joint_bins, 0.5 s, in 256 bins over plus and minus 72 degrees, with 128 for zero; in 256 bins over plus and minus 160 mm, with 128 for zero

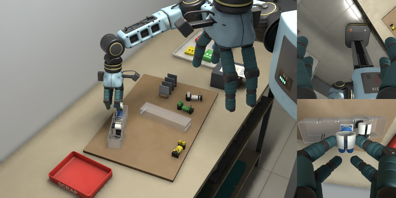R joints 69 64 -82 74 93 -72 -59, 519 -418 127, 7 15 -99, 40 90 17, 24, tips 19 -21 131, 19 19 131, -19 14 130, -19 -16 130. L joints 156 10 -147 47 -23 115 -72, 462 197 634, 0 0 -100, 0 -100 0, 112, tips 19 66 131, 19 -66 131, -19 -66 131, -19 66 131. Torso joints 776. Base. Camera 766 705 1040, -25 -75 -61, -95 32 0

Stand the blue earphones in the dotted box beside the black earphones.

127 125 126 125 127 130 127 20 128 128 128 128 128 128 128 128 128 128 128 128 128 128 128 128 128 128 128 255 128 128 128 128 128 128 128 128 128 128 128 128 128 128 128 128
